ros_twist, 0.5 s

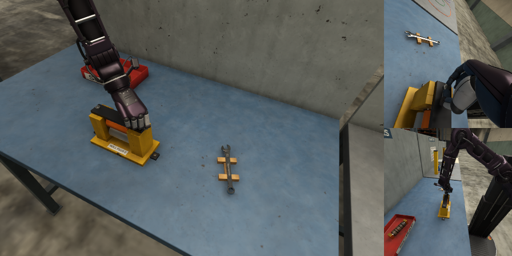R 6 -499 123, -1 -1 -100, -97 24 0, 2, tips 13 28 90, 15 49 92, 6 36 57, -8 34 51, -17 33 46. Base. Camera -327 -205 573, 34 -60 -72, -84 -54 5

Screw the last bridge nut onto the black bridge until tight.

twist: {linear: {x: 0.007, y: -0.003, z: -0.001}, angular: {x: 0.01, y: -0.01, z: -2.06}}
gripper: {position: 0.000}
thumb: {thumb_x: 0.000, thumb_y: 0.000, thumb_z: 0.000}
index: {index_x: 0.000, index_y: 0.000, index_z: 0.000}
middle: {middle_x: 0.000, middle_y: 0.000, middle_z: -0.003}
ring: {ring_x: 0.000, ring_y: 0.000, ring_z: -0.004}
little: {little_x: -0.001, little_y: 0.002, little_z: -0.004}
cmd_vel: {linear: {x: 0.000, y: 0.000}, angular: {z: 0.000}}
